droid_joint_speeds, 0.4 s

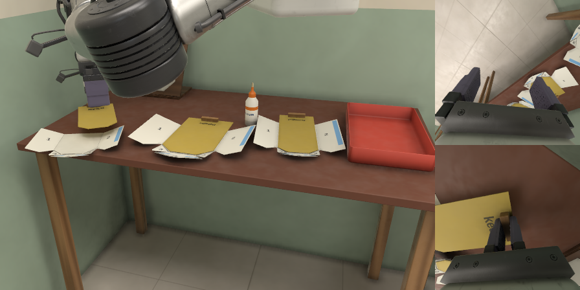R joints 22 42 -21 63 47 -79 -8, 485 -518 56, -1 0 -100, 8 -100 0, 13. L joints 65 31 -81 116 69 -96 85, 420 80 278, 0 0 -100, 4 -100 0, 94. Torso joints 513. Base. Camera 357 860 516, -20 -88 -43, -97 22 0

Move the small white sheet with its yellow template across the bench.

[0.01, -0.05, -0.01, 0.04, -0.05, -0.03, 0.14, 1.00, 0.00, 0.01, 0.00, 0.00, 0.00, 0.00, 0.00, 0.00, 0.000, 0.000, 0.000, 0.000]
